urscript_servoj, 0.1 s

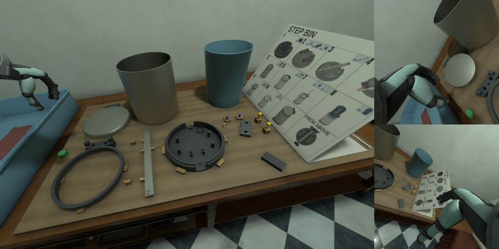R joints 158 87 -79 113 -115 126 -162, 419 -207 1166, 0 0 -100, 100 0 0, 81, tips 13 -10 103, 18 89 104, 3 90 105. L joints 114 118 -74 110 114 -97 59, 484 496 1015, -7 18 -98, -97 -25 2, 40, tips 12 -13 104, 18 -65 105, 3 -65 105. Torso joints 103. Base. Camera 257 25 1203, 70 24 -67, 25 -96 -9
servoj([2.7640, 1.5220, -1.3836, 1.9801, -2.0106, 2.1911, -2.8344]) # right
rq_move(0) # right
set_thumb([0.013, -0.010, 0.103]) # right
set_index([0.018, 0.089, 0.104]) # right
set_middle([0.003, 0.090, 0.105]) # right
servoj([1.9971, 2.0639, -1.2891, 1.9126, 1.9971, -1.6940, 1.0314]) # left
rq_move(129) # left
set_thumb([0.012, -0.013, 0.104]) # left
set_index([0.018, -0.065, 0.105]) # left
set_middle([0.003, -0.065, 0.105]) # left
set_torso([0.103])
set_base([0.000, 0.000, 0.0000])

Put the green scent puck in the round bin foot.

servoj([1.9320, 2.1159, -1.3606, 1.8687, 1.8906, -1.5290, 0.9085]) # left
rq_move(130) # left
set_middle([0.004, -0.065, 0.105]) # left
